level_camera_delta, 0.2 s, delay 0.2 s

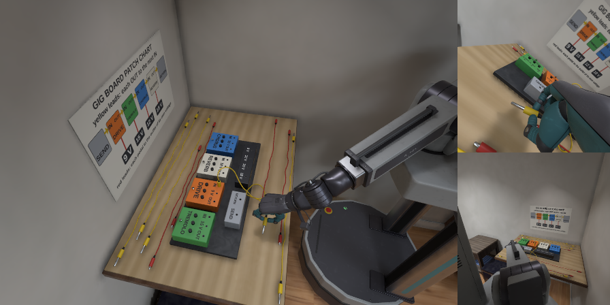R 116 838 468, -14 99 4, -96 -14 22, 0, tips 18 36 104, 19 59 105, 7 33 70, -8 29 64, -17 31 56. Base. Camera 902, -1 72 69, 100 1 0

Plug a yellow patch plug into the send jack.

R498482508520494498500t500504497i500494497m500500500r500500499l500500501
